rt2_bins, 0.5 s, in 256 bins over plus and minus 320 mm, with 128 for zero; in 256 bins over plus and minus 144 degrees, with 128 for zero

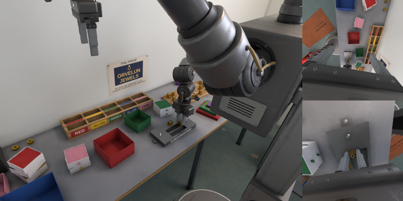R 358 -30 44, 0 0 -100, -100 7 0, 22. L 447 402 527, 0 0 -100, 96 -27 0, 110. Base. Camera -70 665 703, 57 -60 -55, -70 -71 4

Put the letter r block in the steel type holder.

0 129 125 137 128 128 126 204 128 128 128 128 128 128 0 128 128 128
